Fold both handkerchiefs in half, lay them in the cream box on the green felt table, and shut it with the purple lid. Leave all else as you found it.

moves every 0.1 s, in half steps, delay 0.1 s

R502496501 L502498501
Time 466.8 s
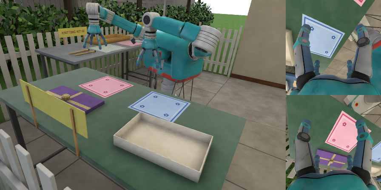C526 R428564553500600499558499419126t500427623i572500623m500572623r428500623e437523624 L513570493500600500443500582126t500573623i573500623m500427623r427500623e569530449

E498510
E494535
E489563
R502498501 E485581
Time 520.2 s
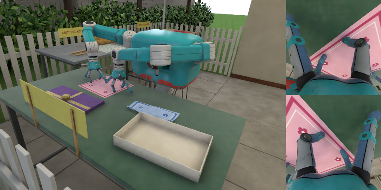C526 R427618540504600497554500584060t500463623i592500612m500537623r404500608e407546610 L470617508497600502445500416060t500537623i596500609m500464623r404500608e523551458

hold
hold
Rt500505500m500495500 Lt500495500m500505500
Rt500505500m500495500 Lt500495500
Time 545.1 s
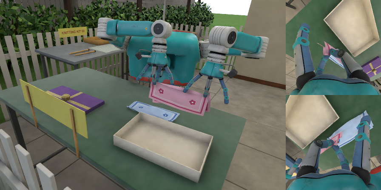C526 R520575431494598480541521589000t500492621i582500619m500504619r425500621e463530483 L563574402486598483459479411000t500493619i575500622m500480620r424500622e625538456

R479504451485500507500 L479502451487500507500
R477502462487500507500 L477500462487500507500
R484500475491500504500 L484498473491500504500
R493498487 L491498488
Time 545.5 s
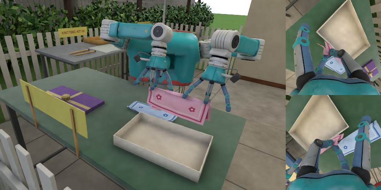C526 R515577422490595472539530587000t500492621i582500619m500504619r425500621e465531483 L559575392481595476460470413000t500493619i575500622m500480620r424500622e620540454

R497498495 L497498497498500500500
hold
hold
hold
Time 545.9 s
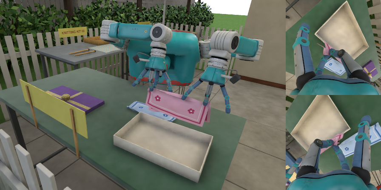C526 R515577421490595471539531587000t500492621i582500619m500504619r425500621e465531483 L558575392481595475460469414000t500493619i575500622m500480620r424500622e619540454

hold
hold
hold
L501494504
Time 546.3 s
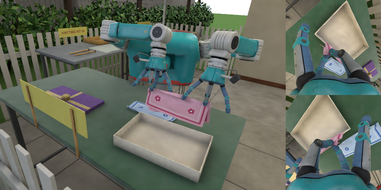C526 R515577421490595471539531587000t500492621i583500619m500504619r425500621e465531483 L558575392481595475460469414000t500493619i575500622m500480620r424500622e619540454

hold
L500496502
hold
hold
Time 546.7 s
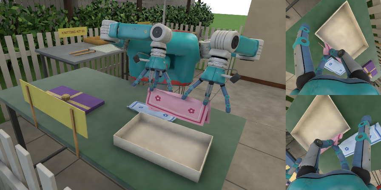C526 R515577421490595471539531587000t500492621i583500619m500504619r425500621e465531483 L558575392481595475460469414000t500493619i575500622m500480620r424500622e620540454

hold
hold
hold
hold
